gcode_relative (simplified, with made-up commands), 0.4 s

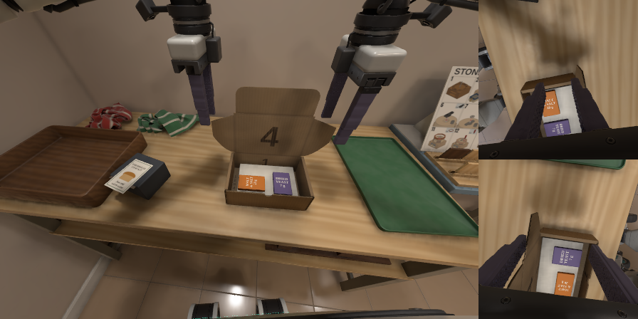R 467 -249 239, 1 -6 -100, -99 14 -2, 96. L 516 57 247, 2 0 -100, 98 -19 2, 40. Base. Head -3 46. Camera 150 -4 459, 69 -4 -72, -5 -100 0

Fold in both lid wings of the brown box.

T1 G91 G1 X42.6 Y-16.6 Z7.5 A3.1 B1.8 C0.3 S95.9
T2 G91 G1 X36.2 Y-25.6 Z-0.2 A0.7 B2.4 C2.4 S39.6
